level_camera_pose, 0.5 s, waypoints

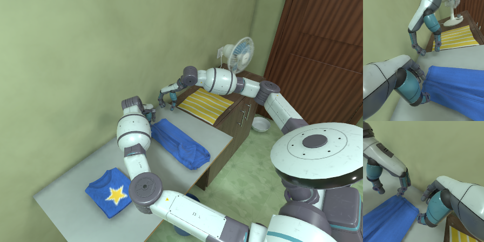R -91 839 1020, -11 98 -19, -87 0 50, 42, tips 22 27 153, 30 89 154, 6 89 154. L -182 874 912, 11 99 -2, -9 -1 -100, 42, tips 22 -26 153, 30 -89 155, 6 -89 154. Camera 970, 0 69 73, 100 0 0
R477710505489598481413500550042t500500500i500500500m500500500 L455718478511599498491499400042t500500500i500500500m500500500

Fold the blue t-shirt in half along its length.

R470722504489597480412500547043i500501501 L449723483519598511549500413042i500499500
